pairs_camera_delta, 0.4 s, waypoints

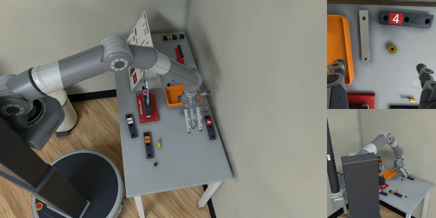R 142 11 1361, 6 53 85, 15 83 -53, 152, tips 0 -92 176, 30 125 157, 0 91 178, -30 124 157. Base. Camera 1981, 3 -55 -84

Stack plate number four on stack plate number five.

position x=+113 y=+62 z=+5 rotation rx=+3.2 ry=+21.5 rz=-12.2 thumb thumb_x=+0 thumb_y=-1 thumb_z=+0 index index_x=+0 index_y=+0 index_z=+0 middle middle_x=+0 middle_y=+0 middle_z=+1 ring ring_x=+0 ring_y=+0 ring_z=+0 | base forward=+0 left=+0 turn_left=+0.0
